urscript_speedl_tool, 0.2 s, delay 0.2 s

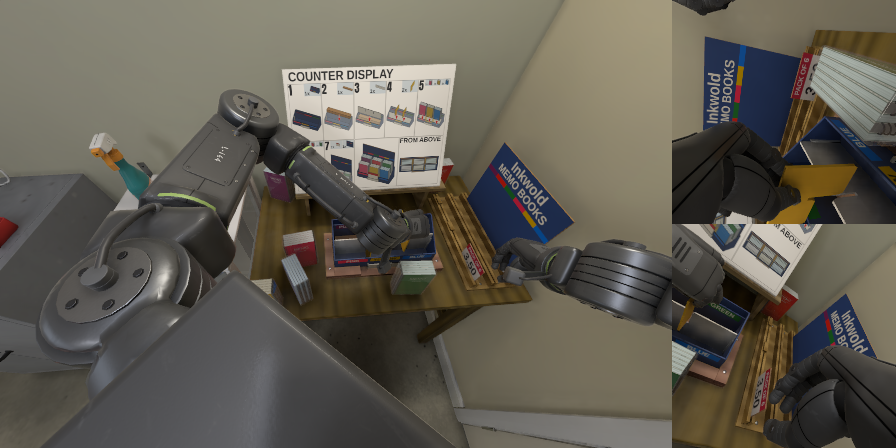R 319 418 199, 0 100 -1, 27 0 96, 13, tips 12 27 104, 20 51 105, 5 52 105, -8 33 55, -18 33 50. L 180 488 347, 2 81 59, -100 7 -7, 0, tips 12 -34 104, 20 -43 106, 5 -44 104, -8 -34 51, -17 -32 46. Base. Head 36 53. Camera 596, 0 80 60, 100 0 0

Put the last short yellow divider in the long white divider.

speedl(in_tool([0.000, 0.000, 0.000, 0.00, 0.00, 0.00]), a=5) # right
rq_move(215) # right
set_thumb([0.000, 0.000, 0.000]) # right
set_index([0.000, 0.000, 0.000]) # right
set_middle([0.000, 0.000, 0.000]) # right
set_ring([0.000, 0.000, 0.000]) # right
set_little([0.000, 0.000, 0.000]) # right
speedl(in_tool([0.013, 0.004, 0.026, 0.00, 0.00, 0.00]), a=5) # left
rq_move(255) # left
set_thumb([0.000, 0.000, 0.000]) # left
set_index([0.000, 0.000, 0.000]) # left
set_middle([0.000, 0.000, 0.000]) # left
set_ring([0.000, 0.000, 0.000]) # left
set_little([0.000, 0.000, 0.000]) # left
set_base([0.000, 0.000, 0.00])
set_head([0.00, 0.00])
